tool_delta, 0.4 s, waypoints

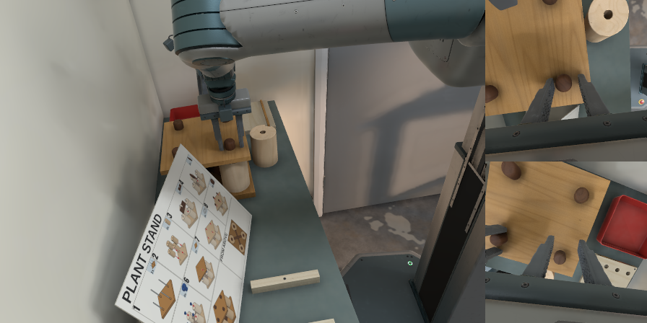R -175 535 955, -9 100 -3, -30 0 95, 46. L -102 592 814, -2 99 15, 99 0 12, 46. Base. Camera 768, -7 63 77, 99 12 0

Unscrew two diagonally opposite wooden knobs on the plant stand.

R533507507491496611500 L502499492500500500500 B500500500
